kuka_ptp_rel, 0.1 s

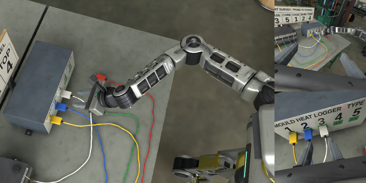R joints 78 31 -86 87 -146 63 70, 646 -140 84, 76 -3 -65, -3 -100 0, 39. L joints 8 59 65 131 -56 93 1, 266 299 373, 63 -70 -32, -74 -67 1, 110. Torso joints 393. Camera 460 249 1108, -1 -42 -91, -97 -23 11

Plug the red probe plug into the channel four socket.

R: PTP_REL {A1 -0.13, A2 3.80, A3 -0.34, A4 3.28, A5 -0.17, A6 -0.27, A7 0.61}
L: PTP_REL {A1 0.02, A2 0.07, A3 -0.01, A4 -0.03, A5 0.02, A6 -0.03, A7 0.02}
